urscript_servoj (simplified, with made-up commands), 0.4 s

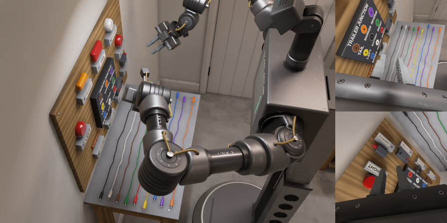R joints 122 46 -124 129 -49 -31 105, 570 -257 1204, 70 16 -69, -64 56 -53, 25. L joints 112 36 -100 117 -47 -3 -94, 550 75 1252, 38 -56 -74, -92 -12 -38, 25. Torso joints 874. Base. Camera 288 861 2198, 11 -62 -78, -98 -20 1
right: servoj([2.1379, 0.8083, -2.1586, 2.2599, -0.8598, -0.5389, 1.8401])
right: rq_move(197)
left: servoj([1.9603, 0.6266, -1.7511, 2.0494, -0.8147, -0.0539, -1.6434])
left: rq_move(196)
set_torso([0.874])
set_base([0.000, 0.000, 0.0000])

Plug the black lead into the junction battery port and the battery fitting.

right: servoj([1.8732, 0.8028, -2.1686, 2.2897, -0.6531, -0.9726, 1.4844])
left: servoj([1.7241, 0.6662, -1.7953, 2.1552, -0.6866, -0.4703, -1.4847])
set_base([0.000, 0.000, 0.0001])
